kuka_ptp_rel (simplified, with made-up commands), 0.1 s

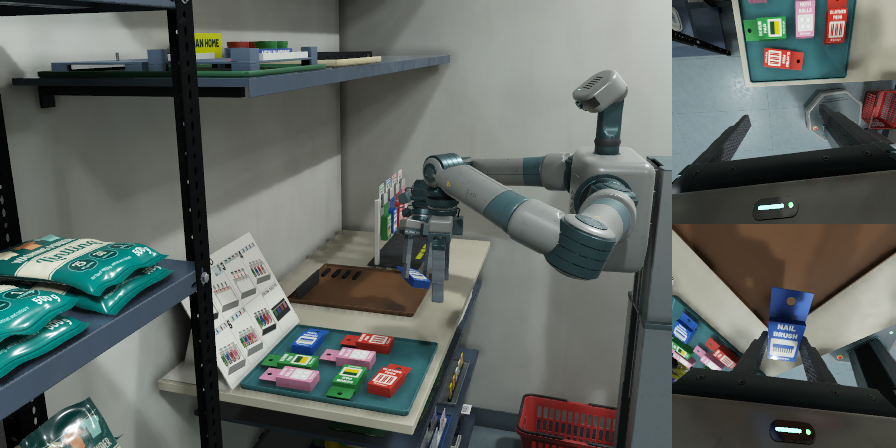R joints 82 34 -88 112 84 -70 -46, 558 -37 107, 5 34 -94, -82 -52 -23, 57. L joints 104 79 -84 120 102 -105 43, 443 460 267, 0 0 -100, 0 -100 0, 128. Torso joints 748. Base. Camera 333 1854 788, 23 -94 -26, -97 -24 -2

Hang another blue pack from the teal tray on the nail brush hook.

R: PTP_REL {A1 0.24, A2 3.39, A3 -0.36, A4 2.72, A5 -3.55, A6 0.18, A7 -3.23}
R: GRIP(54.6)
